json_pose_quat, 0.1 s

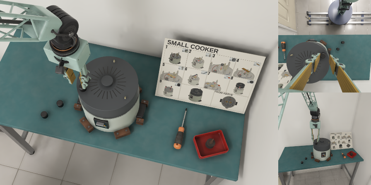R 678 -319 1051, 1 0 -100, 14 99 0, 43. Base. Camera 168 -679 2141, 43 10 -90, 24 -97 0
{"arm": {"position": [0.678, -0.319, 1.051], "rotation": [0.003, 0.072, 0.997, 0.001], "gripper": 0.043}, "base": [0.000, 0.000, 0.000]}

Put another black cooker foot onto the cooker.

{"arm": {"position": [0.678, -0.275, 1.065], "rotation": [-0.001, -0.068, 0.998, 0.000], "gripper": 0.046}}
